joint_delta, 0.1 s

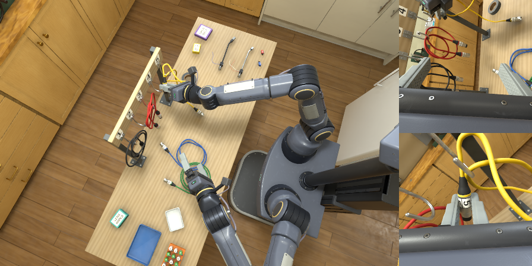R joints -33 38 -17 79 99 -27 121, 710 -92 319, 90 -10 -43, -35 -76 -56, 17. L joints 78 46 110 114 130 -33 -76, 487 158 335, 64 -66 -39, -53 -1 -85, 110. Torso joints 478. Base. Camera 403 282 1222, 11 -26 -96, -93 -37 -1

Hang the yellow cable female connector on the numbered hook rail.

R475530454521400508610483 L499500499499500500500500 B500500500
